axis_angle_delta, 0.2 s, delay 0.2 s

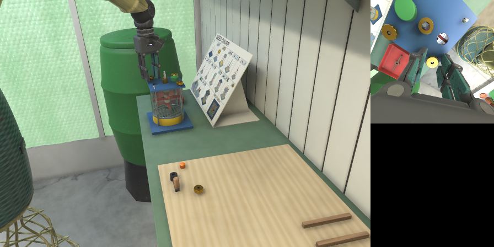R 659 184 194, 0 1 -100, -97 -24 0, 32. Base. Camera 445 -900 555, 26 84 -47, 94 -33 -6

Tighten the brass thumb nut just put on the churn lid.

position: -0.1 0.1 0.0; rotation: -0.01 -0.01 1.00 38.0
base: 0.0 0.0 0.0
